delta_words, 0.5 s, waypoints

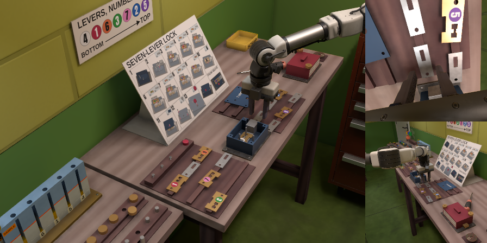R 223 855 1208, 1 100 -1, 84 -1 -54, 37. Base. Camera 882, -2 59 81, 100 4 0

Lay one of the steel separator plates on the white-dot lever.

R down 15 cw 1 close 37
